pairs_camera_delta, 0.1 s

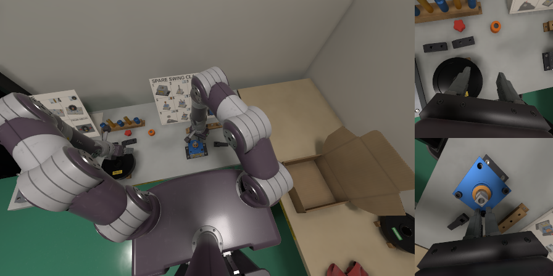R -43 7 905, -1 45 89, -89 -42 20, 12. L -423 60 797, 6 9 99, 99 13 -7, 60. Base. Camera 902, 0 -46 -89

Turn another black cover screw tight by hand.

R: position x=+0 y=+0 z=+0 rotation rx=-0.1 ry=+12.9 rz=+26.0 grip=-12 | L: position x=+0 y=+0 z=+0 | base forward=+0 left=+0 turn_left=+0.0
